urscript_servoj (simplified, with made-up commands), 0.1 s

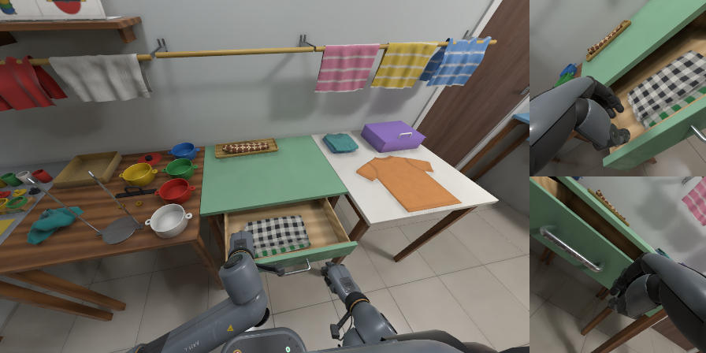R joints -53 15 -17 116 -26 -5 30, 311 -247 709, 35 3 -94, 93 7 35, 3, tips 17 37 123, 24 57 125, 6 56 125, -13 41 67. L joints 2 26 -65 125 -29 -88 72, 381 24 825, 11 0 -99, -99 -9 -11, 29, tips 17 -24 123, 26 -70 125, 6 -70 124, -13 -40 67. Torso joints 655. Base. Head -6 45. Camera 131 -8 1413, 71 -7 -70, -10 -100 0
right: servoj([-0.9219, 0.2655, -0.2972, 2.0285, -0.4580, -0.0912, 0.5300])
right: rq_move(247)
right: set_thumb([0.017, 0.037, 0.123])
right: set_index([0.024, 0.057, 0.125])
right: set_middle([0.006, 0.056, 0.125])
right: set_ring([-0.013, 0.041, 0.067])
left: servoj([0.0407, 0.4580, -1.1409, 2.1781, -0.5011, -1.5432, 1.2596])
left: rq_move(177)
left: set_thumb([0.017, -0.024, 0.123])
left: set_index([0.026, -0.070, 0.125])
left: set_middle([0.006, -0.070, 0.124])
left: set_ring([-0.013, -0.040, 0.067])
set_torso([0.655])
set_base([0.000, 0.000, 0.0000])
set_head([-0.0985, 0.7815])

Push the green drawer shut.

right: servoj([-0.9141, 0.2456, -0.2904, 2.0126, -0.4639, -0.0691, 0.5202])
right: set_thumb([0.017, 0.037, 0.124])
right: set_index([0.024, 0.056, 0.125])
left: servoj([0.0403, 0.4586, -1.1410, 2.1770, -0.5010, -1.5417, 1.2604])
left: rq_move(176)
left: set_index([0.025, -0.070, 0.124])
set_base([0.000, 0.000, -0.0002])
